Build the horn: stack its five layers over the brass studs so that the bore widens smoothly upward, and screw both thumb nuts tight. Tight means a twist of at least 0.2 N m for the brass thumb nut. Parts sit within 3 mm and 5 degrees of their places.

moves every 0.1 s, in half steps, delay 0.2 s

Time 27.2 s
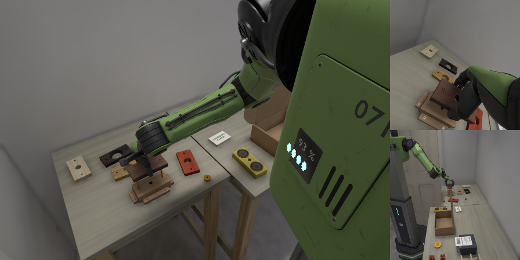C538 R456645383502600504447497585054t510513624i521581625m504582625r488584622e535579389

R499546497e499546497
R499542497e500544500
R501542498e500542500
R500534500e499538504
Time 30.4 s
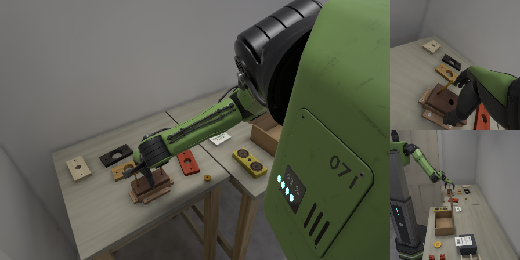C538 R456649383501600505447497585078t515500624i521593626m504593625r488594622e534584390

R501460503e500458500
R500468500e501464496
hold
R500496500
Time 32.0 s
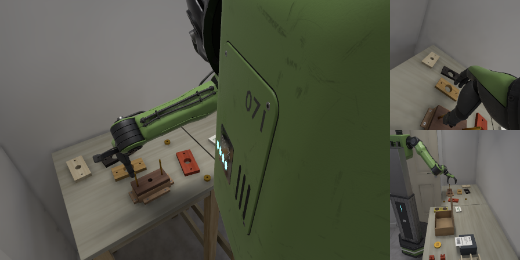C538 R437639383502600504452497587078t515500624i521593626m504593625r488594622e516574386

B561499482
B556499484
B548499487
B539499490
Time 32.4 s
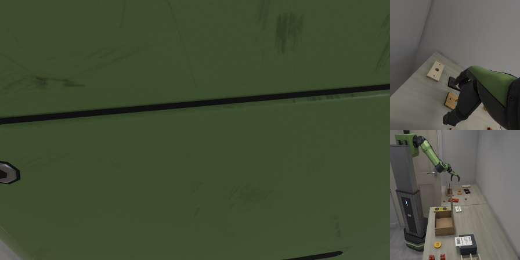C538 R416639384502600504456497590078t515500624i521593626m504593625r488594622e495574382

B528500493
B515500497
hold
hold
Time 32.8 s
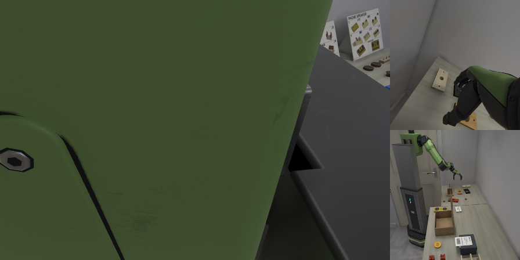C538 R405639384503600504458497591078t515500624i521593626m504593625r488594622e485574381

hold
hold
hold
R492502504500508500500t500499500i500501500m500501500r500501500
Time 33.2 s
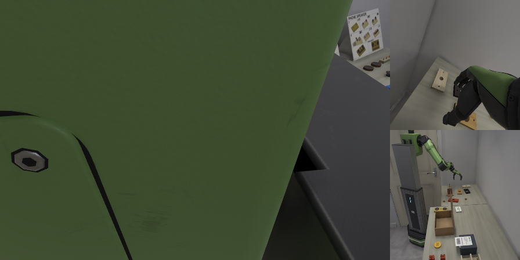C538 R406639384502600504459497591078t515500624i521593626m504593625r488594622e485574381

R489500512502516501500
R485500519502524501500m500501500
R479502524502532501500
R473502526502536501500
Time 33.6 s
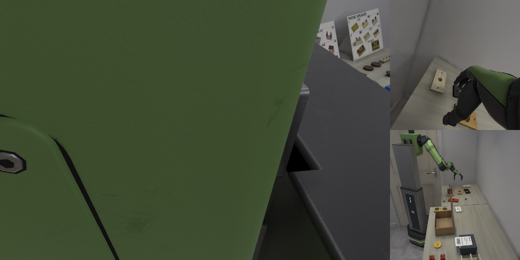C538 R404639387502600504469496595079t515499624i521594626m504594625r488595622e482576379

R473500526502536501500
R476498525502534501500
R478496526502534501500
R480496527502536501500
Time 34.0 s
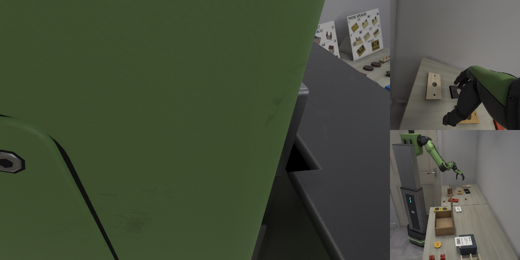C538 R398640392503600505496496600079t515499624i521594626m504594625r488595622e472581375

R479496524502536501500
R479496524502534501500
R479496524502534501500
R479494524500534500500
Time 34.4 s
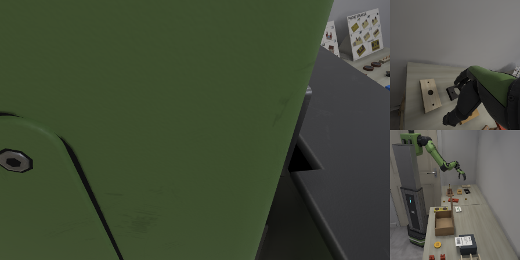C538 R393639398503600505523495597079t515499624i521594626m504594625r488595622e460583372

R480494523500534500500
R482494524502534501500
R482492524502536501500
R483490522502536501500
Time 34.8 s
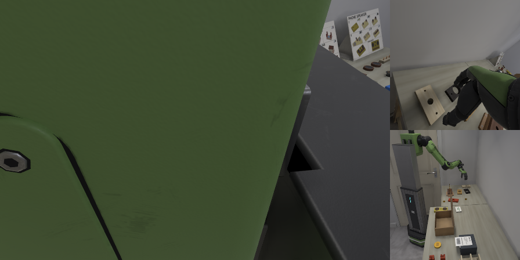C538 R389638403504600504547495588079t515499624i521594626m504594625r488595622e448582369

R483490522502534501500
R484490521500534500500
R485490519500534500500
R489492517501528503500
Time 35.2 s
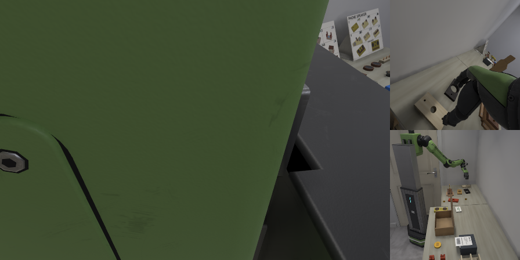C538 R385636408504600503570495572079t515499624i521594626m504594625r488595622e435578368

R493494510502518501500
R499496504502510501500
hold
R500498500500500500500
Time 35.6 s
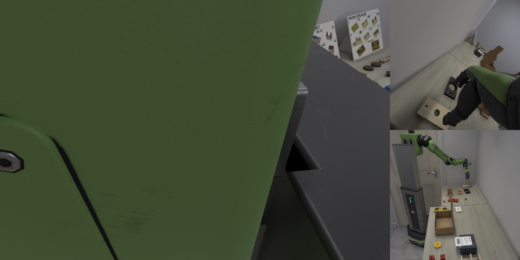C538 R383635411504600503580495560079t515499624i521594626m504594625r488595622e429574367

hold
hold
hold
hold
hold
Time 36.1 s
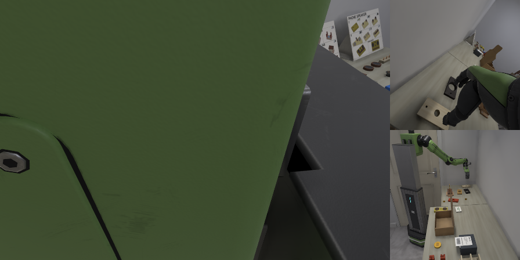C538 R383635411504600503580495560079t515499624i521594626m504594625r488595622e428574367

R503500499
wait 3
R500502500
R500514500e500516500
R499530497e500534500
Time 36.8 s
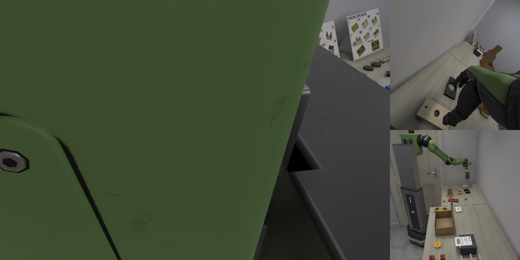C538 R383635411504600503580495560079t515499624i522594626m504594625r488595622e429574367

R498544499e500542500
R500552500e499544497
R500550500e499542497
R500544500e500542500
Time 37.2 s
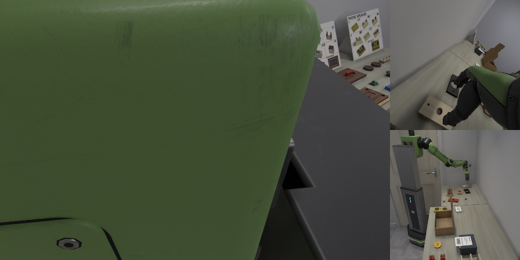C538 R383645411504600503580495560079t515499624i521594626m504594625r488595622e428583367

R498542499e500542500
R498542499e500542500
R498542499e500542500
R500536500e502542501
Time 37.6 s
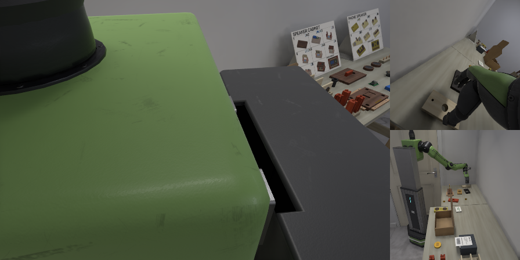C538 R383654410504600503580495560079t515499624i522594626m504594625r488595622e428592367

R500522500e502534504
hold
hold
hold
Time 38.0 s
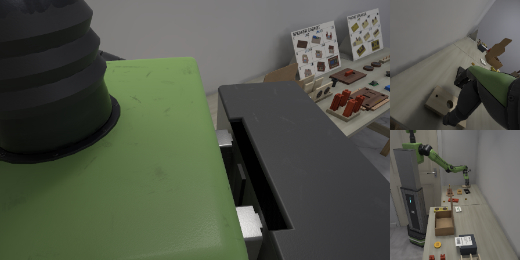C538 R383660411504600503580495560079t515499624i522594626m504594625r488595622e429599367

hold
R501510498t500504501i500499500m500498500r500498500
R503522499t501505501m500499500r500496500
R504532501499500502500t501513501i499495501m500497500r500497500
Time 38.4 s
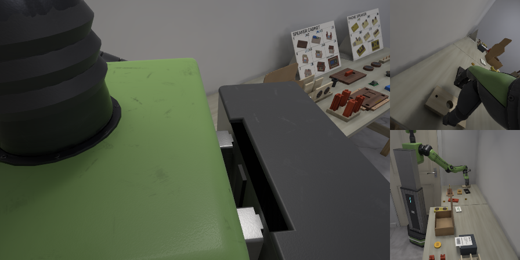C538 R383660411504600503580495560078t515500624i521593626m504594625r488595622e429599367

R502536501498500503500t500501500i499500500m500499500
R500530500t500509500i500495500m500496500
R500522500499500502500t500495499i500501499m500499500
R500516500499500502500t500503500i500501500m500499500r500496500
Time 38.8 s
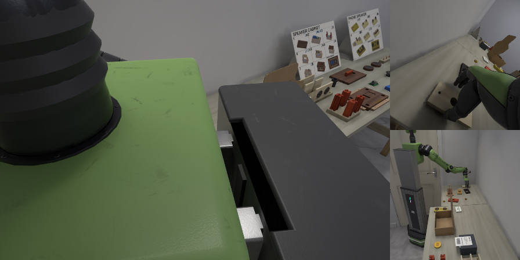C538 R384667411502600501580497560069t515507625i521590626m504591625r488592622e427599365

R500510500t500494500i500502500m500501500r500499500
Rt500496500r500501500
Rt501494500
Rt501495499
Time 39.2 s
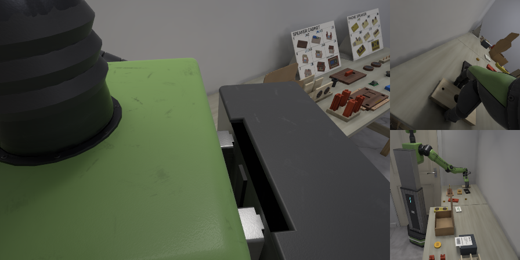C538 R384669411501600501580499560069t514506625i521591626m504590625r488590622e426599365

Rt501500500i500498500m500496500r500496500
R504504498t501509500i500490500m500488500r500489500
Rt501511500r500489500
Ri500490500m500495500r500496500
